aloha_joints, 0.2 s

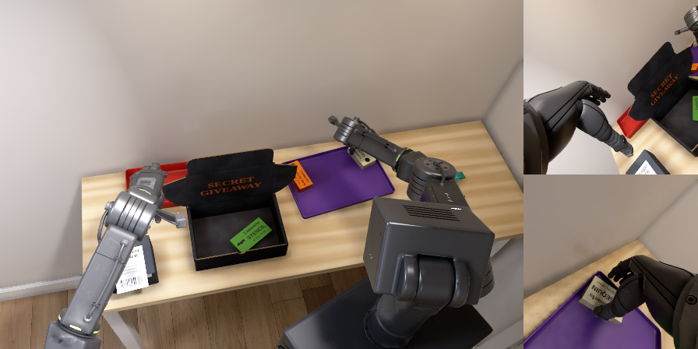R joints 51 42 -66 50 28 -75 113, 566 -502 843, 9 -5 -99, -5 -100 5, 56, tips 12 6 105, 18 73 106, 3 76 105, -10 76 102, -23 78 91. L joints 65 55 -51 118 66 -67 25, 532 153 1164, 18 -11 -98, -82 53 -21, 81, tips 13 10 103, 18 -89 104, 3 -90 105, -11 -90 102, -24 -88 86. Torso joints 813. Base. Camera -7 291 2054, 45 -33 -83, -54 -84 4
[1.136, 0.952, -0.888, 2.058, 1.143, -1.177, 0.429, 1.00, 0.013, 0.010, 0.103, 0.018, -0.089, 0.104, 0.003, -0.090, 0.105, -0.011, -0.090, 0.102, -0.024, -0.088, 0.086, 0.887, 0.726, -1.144, 0.866, 0.494, -1.316, 1.974, 0.70, 0.012, 0.006, 0.105, 0.018, 0.073, 0.106, 0.003, 0.076, 0.105, -0.010, 0.076, 0.102, -0.023, 0.078, 0.091, 0.813, 0.000, 0.000, 0.000]

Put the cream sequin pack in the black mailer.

[1.136, 0.951, -0.888, 2.055, 1.144, -1.176, 0.428, 1.00, 0.013, 0.010, 0.103, 0.018, -0.089, 0.104, 0.003, -0.090, 0.105, -0.011, -0.090, 0.102, -0.024, -0.088, 0.086, 0.878, 0.682, -1.146, 0.783, 0.480, -1.265, 1.974, 0.76, 0.013, 0.002, 0.105, 0.018, 0.075, 0.105, 0.003, 0.076, 0.105, -0.010, 0.076, 0.102, -0.023, 0.078, 0.091, 0.813, 0.000, 0.000, 0.000]
